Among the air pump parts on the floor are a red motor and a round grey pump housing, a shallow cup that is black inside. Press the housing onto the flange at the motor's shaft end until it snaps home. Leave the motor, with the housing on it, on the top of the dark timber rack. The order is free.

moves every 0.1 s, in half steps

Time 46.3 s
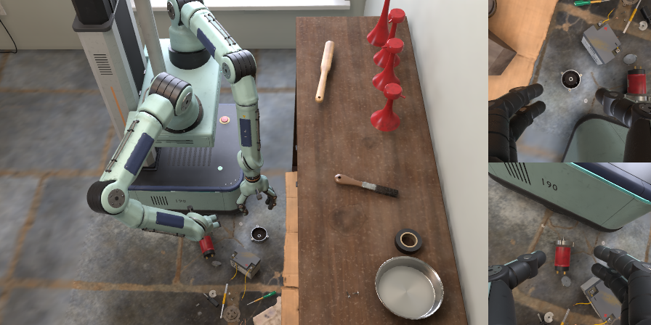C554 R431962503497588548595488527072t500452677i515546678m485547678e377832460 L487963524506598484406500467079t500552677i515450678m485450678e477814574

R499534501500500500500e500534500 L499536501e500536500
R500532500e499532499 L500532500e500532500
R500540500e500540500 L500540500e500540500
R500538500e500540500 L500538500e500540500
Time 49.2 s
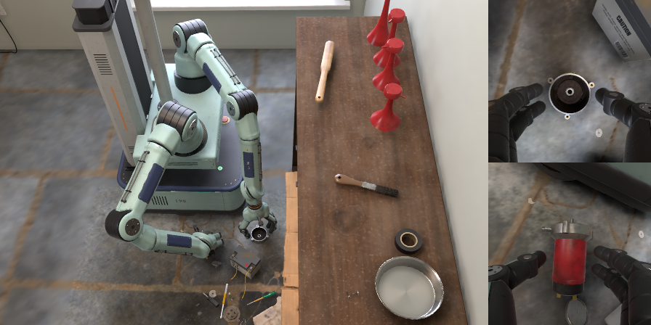C554 R430999508496588547596489528072t500452677i515546678m485547678e378878461 L488999522505599484406500467079t500552677i515450678m485450678e478864575

R500528508t500505500i500495500m500495500 L502530496t500495500i500505500m500505500
R501518507t500509500i500491500m500492500 L501518499t500491500i500509500m500509500
R500508503t500510500i500489500m500490500 L501506499t500490500i500511500m500511500
Rt500511500i500489500m500489500 L500502500t500498500i500501500m500501500
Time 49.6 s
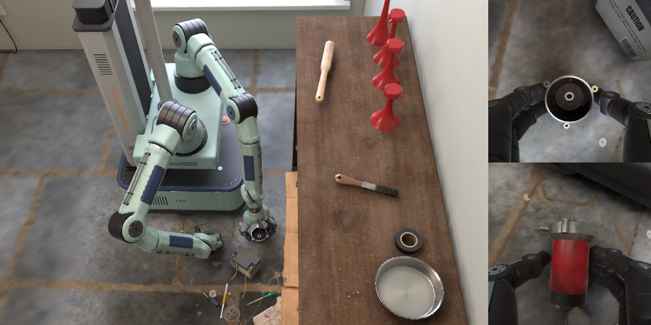C554 R430999510496588546596490528056t500460677i515538678m485539678e380882462 L488999521506599484406500467065t500545677i515458678m485457678e477869576

Rt500503499i500497499m500498499 Lt500493498i500504499m500504499
Rt500511497i500490498m500493498 Lt500480495i500513497m500513497
Rt500523492i500481494m500484495 Lt500469491i500523495m500524495
Rt500531489i500474493m500478494 Lt500470491i500523495
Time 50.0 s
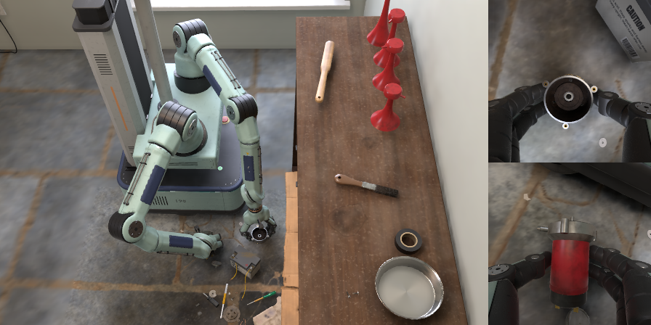C554 R430999510496589546596490528048t500464676i515536678m485535677e379882462 L488999521506598484406500467062t500542676i515458678m485458677e477869576

Rt500529489i500475492 Lt500468490i500527494m500527494
Rt500531489i500473492m500477494
Lt500468491
R501496499 Li500526494
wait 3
R500490500 L500488500
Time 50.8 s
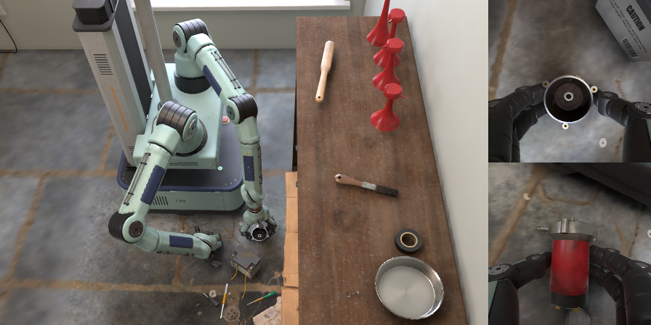C554 R430999509496589546596490528046t500466676i515536678m485534677e380882462 L488999521506598484406500467061t500541676i515459677m485458677e477869576

R499478499 L500474500
R499462499 L501448499
R501444499e485458495 L500428500500502500500
R501426499 L499410496499506499500
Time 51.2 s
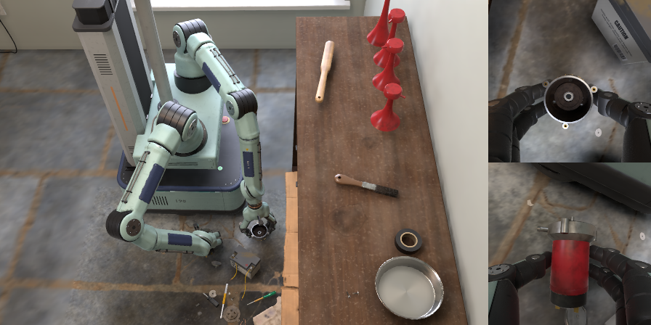C554 R430999509496589546596490528046t500466676i515535678m485534677e378876461 L488999521506598483406500467061t500541676i515459677m485458677e477859574

R502416496 L496404496496508496500
R503412492503502500500 L495400494492514494500
R509410486507504502500e514412482 L490396492489520491500
R514406479508504503500 L489394488486526488500
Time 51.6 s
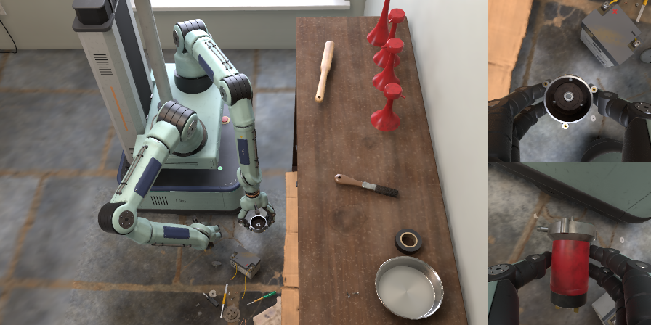C554 R431989508496588548596490526046t500466676i515535678m485533677e377860459 L487985520508597477403503476061t500541676i515459677m485458677e472837572

R518404473510504502500 L488392487484530485500
R520404468511506503500e500428500 L488392487484530485500e408408491
R523404466513506505500e498436504 L488392487484530485500e407414498
R523404466514506504500 L486392488484530485500e418422507
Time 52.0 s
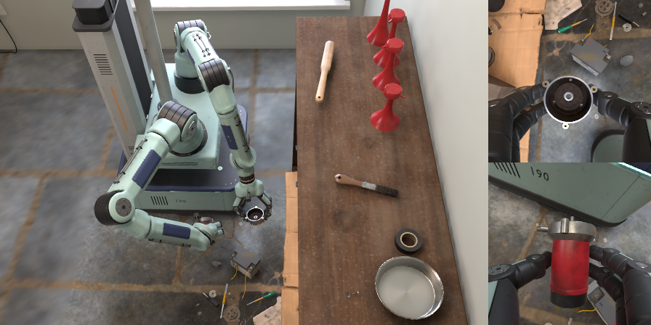C554 R435969502496584554597491522046t500466676i515535678m485533677e379844458 L484962517512592463401512497061t500542676i515459677m485458677e453817571

R523404466513506502500 L488392487482530484500e430426515
R523404466513506502500 L488392487481530485500e438430521
R523402466513506505500 L489392485482530486500e449434527
R523404466513506505500 L489392485484530485500
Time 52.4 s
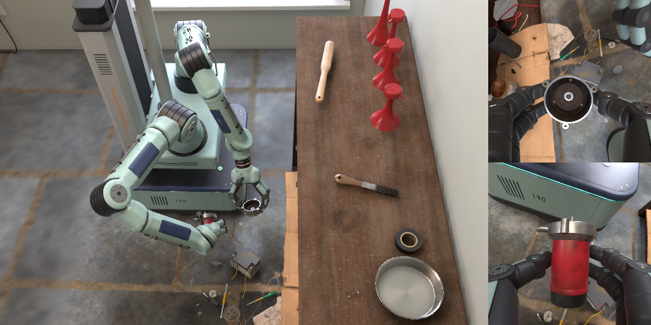C554 R440949495497579561598491517046t500466676i515535678m485533677e379831460 L482940514512585449404524516061t500541676i515459677m485458677e440802575

R522404464513506505500 L489392485484530485500
R522404464514506504500e509454510 L489392488481530485500e475438538
R523404466514506504500 L491392487481530485500e478442541
R521404467511506503500 L489392485484530485500e486444545
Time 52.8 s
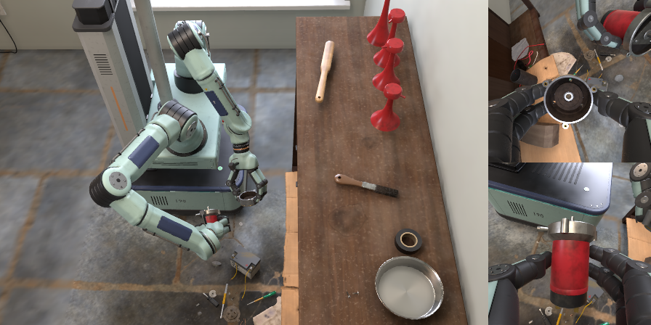C554 R444929488497574568599492512046t500466676i515535678m485533677e381820462 L479917510509576436413537533061t500542676i515459677m485458677e434789583

R523404466511506503500 L491394487484530485500e495446548
R523404466513506505500 L489392485482530486500e499448550
R523404466514506504500 L489394485482530486500e503452551
R523404466514506504500 L489392485482530486500e507454553
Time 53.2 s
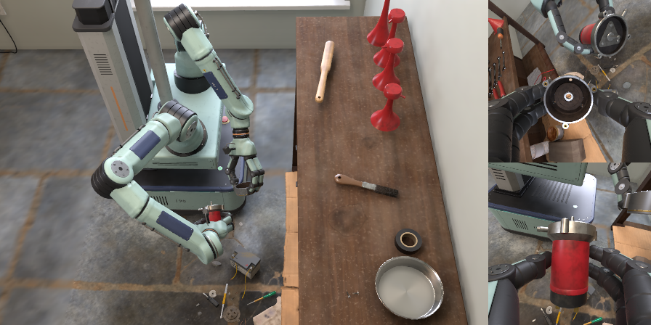C554 R449909481499568573600494507046t500466676i515535678m485533677e385811464 L477894507501567426426551545061t500542676i515459677m485458677e433778594

R523404466513506505500 L491392487481530485500e509458551
R523404466513506505500 L492392485481532485500e510462550
R521404467513506505500 L491392484482532486500e513466547
R520408468511506503500 L491400484484528488500e512472543
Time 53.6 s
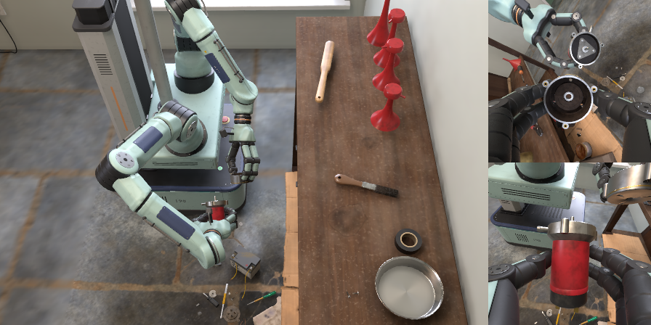C554 R453889473500561579600497502046t500466676i515535678m485533677e390805466 L475871504491558419444564552061t500542676i515459677m485458677e435770604

R520414471511506503500 L488412484484524488500e510478534
R517428477511504503500 L487438482489518491500e506488519
R512444481508502503500 L486462478493512495500e501496504
R509462486504502502500 L486486478496506498500
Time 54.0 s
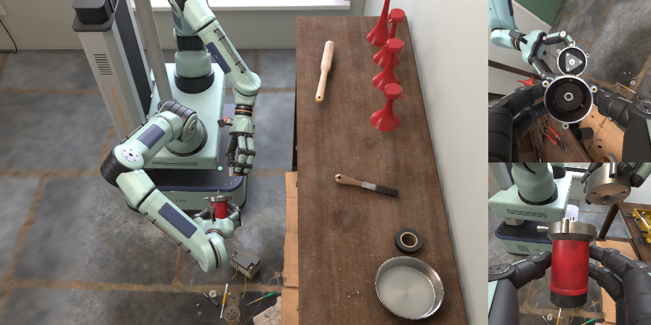C554 R457875469502557582600499499046t500466676i515535678m485534677e394801466 L472858500484552416455571553061t500542676i515459677m485458677e436766609

R506476492504502502500 L484498479
R503488497 L488504484
L489504488
L493502493
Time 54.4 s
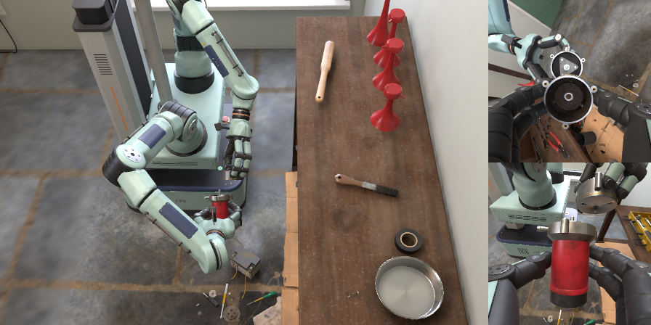C554 R458871467502555584600500498046t500466676i515535678m485534677e396801466 L469858496483551416456572553061t500542676i515459677m485458677e435768607

L495500494
R500496500
hold
hold
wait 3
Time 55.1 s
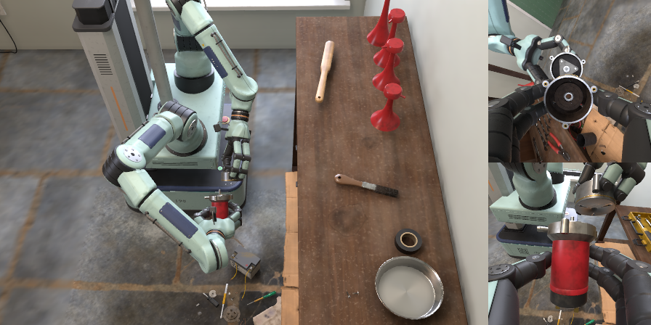C554 R458871467502555584600500498046t500466676i515535678m485534677e396801466 L469858495483551416456572553061t500542676i515459677m485458677e435768607

R499498501
hold
hold
R500498500
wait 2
L490496495
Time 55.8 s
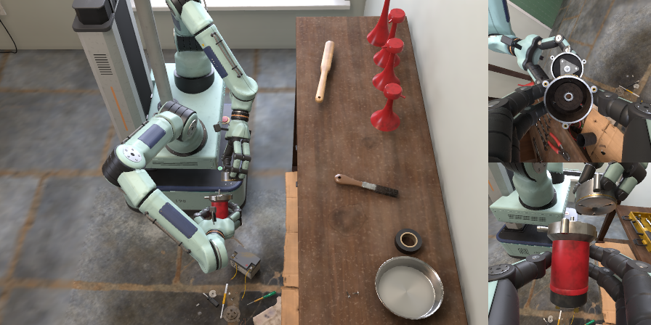C554 R458871467502555584600500498046t500466676i515535678m485534677e395801466 L469858495483551416456572553061t500542676i515459677m485458677e435768607

L476492489499500499500
L461488481499500496500
L456488478e463500498
L460492477500500497500e468504494
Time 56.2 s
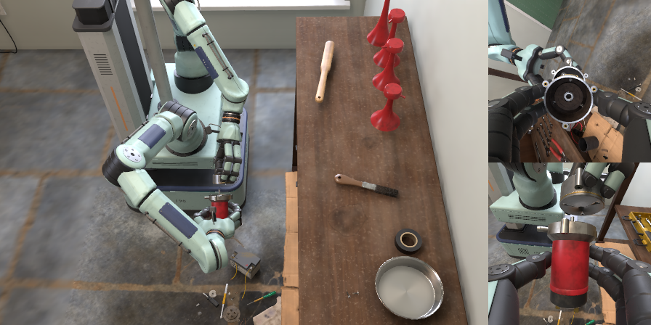C554 R458871467502555584600500498046t500466676i515535678m485534677e395801466 L461856491484551416457573553061t500542676i515459677m485458677e430768607

L473498479e478506490
L487502485
L495502491
hold
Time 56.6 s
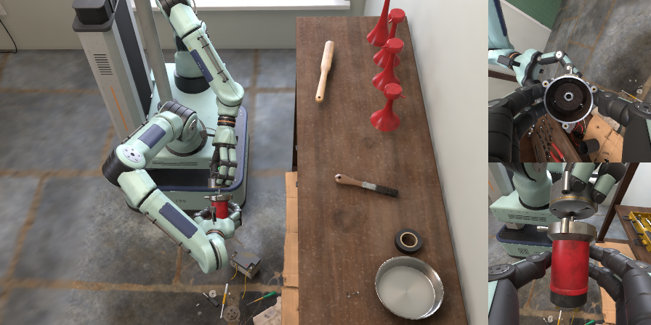C554 R458871467502555584600500498046t500466676i515535678m485534677e395801466 L458857488484551416458573553061t500542676i515459677m485458677e427769605

hold
L500500500
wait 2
L500500500
L500502497
L499504493
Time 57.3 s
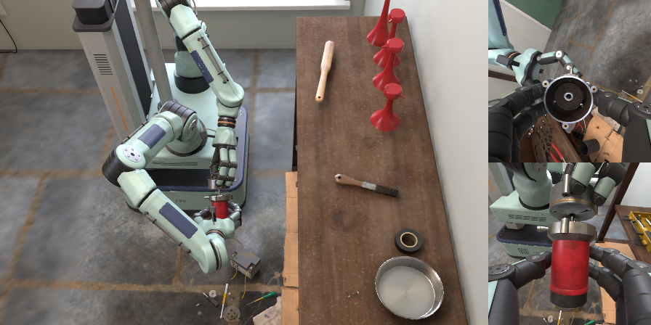C554 R458871467502555584600500498046t500466676i515535678m485534677e395801466 L458857488484551416458573553061t500542676i515459677m485458677e427769604

L500506492
L500504492
L500504492
L499504493
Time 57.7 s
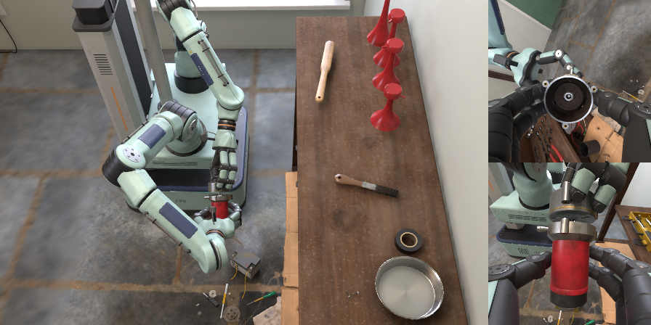C554 R458871467502555584600500498046t500466676i515535678m485534677e395801466 L458858486484551416458573553061t500542676i515459677m485458677e427770603

L499506493
L499506493
L499506493
L500504492
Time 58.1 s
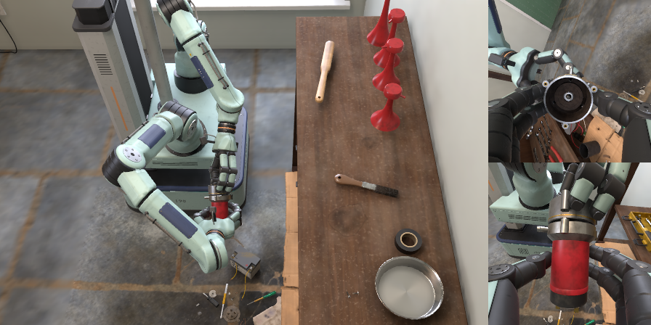C554 R458871467502555584600500498046t500466676i515535678m485534677e395801466 L458860484484551416458573553061t500542676i515459677m485458677e427772601

L500504492
L500504492
L500506492
L500508492
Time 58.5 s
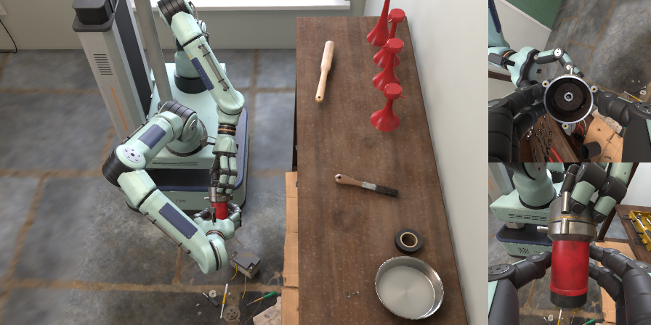C554 R458871467502555583600500498046t500466676i515536678m485534677e395801466 L458861483484551416458574553060t500541676i515459677m485458677e428772600

L499510490
R503494506501500499500 L499510487
R500496500500500500500 L500498503
hold
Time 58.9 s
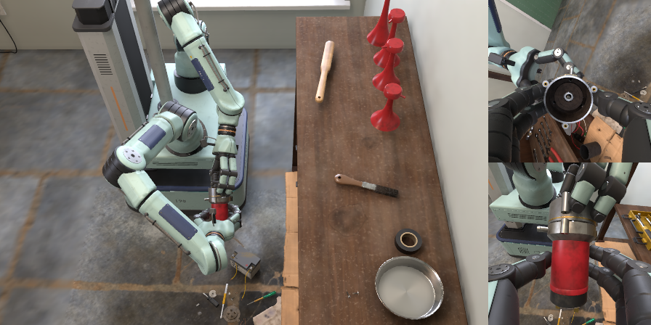C554 R458871466502555583600500497046t500466676i515535678m485534677e396802466 L458861482484551416458574553061t500542676i515459678m485458677e428773600

hold
hold
hold
hold
L500498503
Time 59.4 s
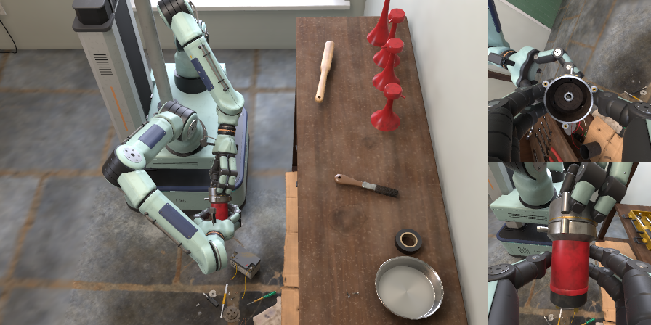C554 R457871466502555583600500497046t500466676i515535678m485534677e396802466 L458861482484551416458574553061t500542676i515459677m485458677e428772600

L500496506
L501494507
L501494507
L501494507
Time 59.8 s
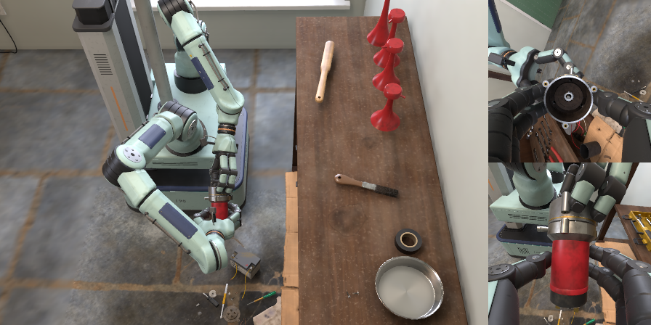C554 R458871467502555584600500498046t500466676i515535678m485534677e396801466 L458860483484551416458574553061t500542676i515459678m485458677e428772600

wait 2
L500498503t500476495i500520496m500521496
L500498500t500492499i500507499m500507499
Lt500500499i500499500m500499500
Lt500500499
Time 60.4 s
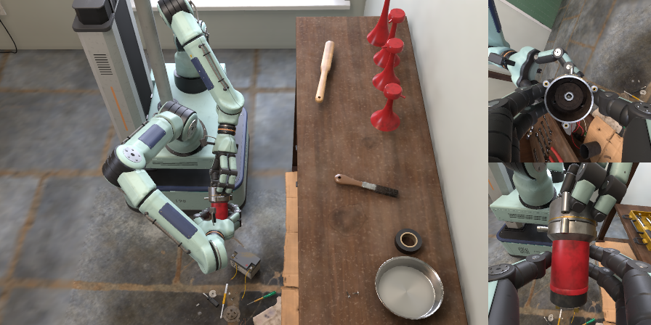C554 R457871467502555583600500498046t500466676i515535678m485534677e396801466 L458860483484551416458574553064t500544676i515458678m485457678e428772600

L500498503i500499500m500499500
L500498503t500499500i500499500m500499500
L501492510t500502500i500497500m500497500
L500484521t500507500i500493500m500493500
L502474538t500512500i500490500m500490500
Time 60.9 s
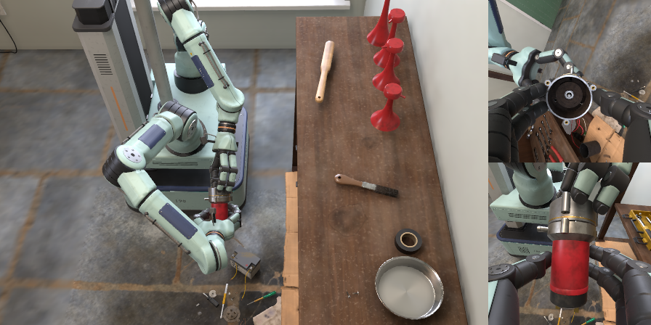C554 R457871466502555583600500498046t500466676i515535678m485534677e396802466 L458859485484551416458574553071t500547676i515454678m485453678e428771602

L507474553t500509500i500493500m500493500e498472542
L522484569t500504500m500497500e506472543
R500494500 L534502582e519476542
R503486500500504500500 L548516592e534480537
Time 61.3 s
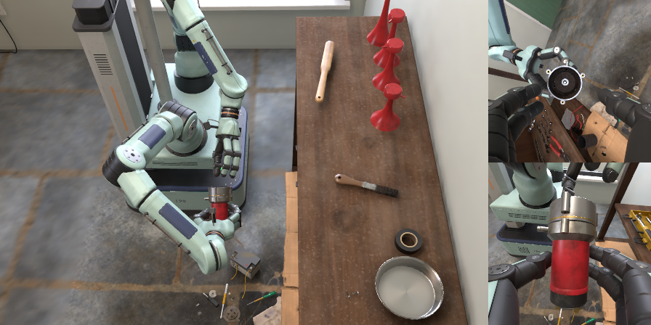C554 R457871466502555583600500498046t500466676i515535678m485534677e396801466 L462856499484551415458574552085t500555676i515448678m485447678e430765611

R506472497500508503500 L551526595e540484532
R510448491497516506500 L551526589500502500500e540488526
R518424487495524507500 L544524576e536494522
R521402484497532508500 L531516555e526496514
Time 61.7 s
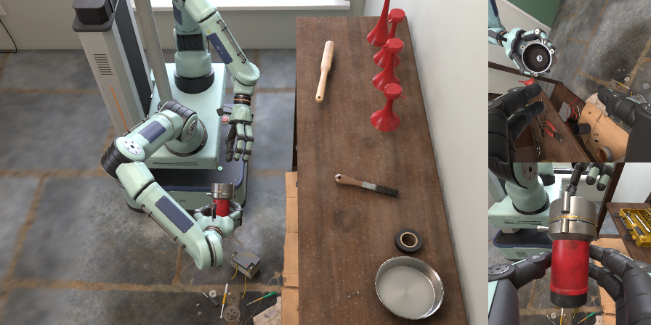C554 R460862465509557581599503487046t500466676i515535678m485534677e396795470 L472861517484551415458574552085t500555676i515448678m485447678e437762617

R524390481495536510500 L520510534
R525386480495536510500 L508504515
R526386481495536510500
R526386481495536510500
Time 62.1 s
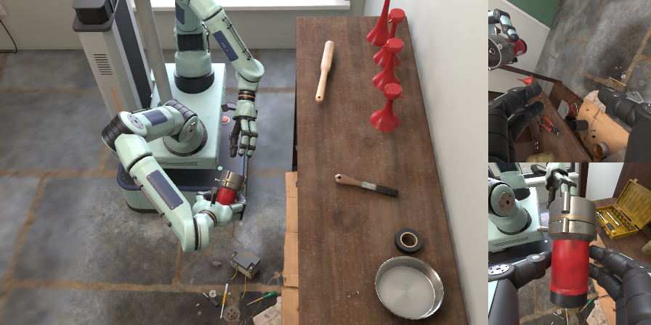C554 R465839460526562574592509461046t500466676i515536678m485534677e399780482 L475862521484551416458574553085t500555676i515448678m485447678e440762618

R525386483495536510500
R526386481495536510500
R526386481497538511500e554450556
R526386481498538510500e562456554
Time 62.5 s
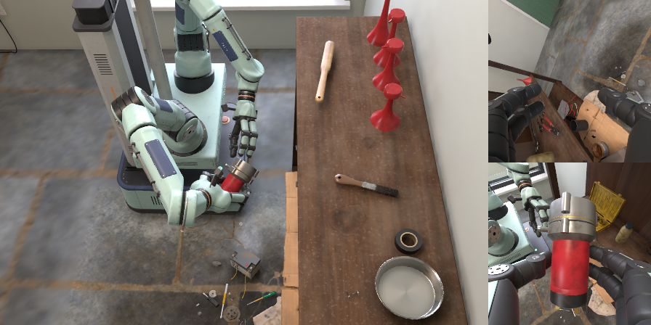C554 R471816456539567563577514438046t500466676i515536678m485534677e408769494 L475862521484551416458574553085t500555676i515448678m485447678e440762618

R529386484497536508500e559468547 L500500503
R529390484495536510500e542480535
R533394489495536510500e530486527
R538404495495536510500e521488524 L500498500
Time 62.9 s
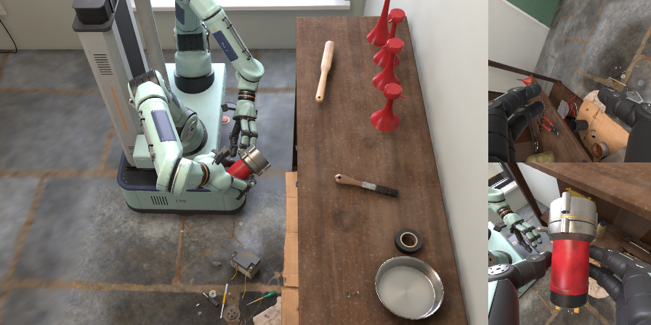C554 R478794453549573548556516419046t500466676i515536678m485534677e419763502 L475862521484551416458574553085t500555676i515448678m485447678e440762618

R547416501494536508500e519488524
R558426507494536508500
R567436515494536508500
R575450524495538510500
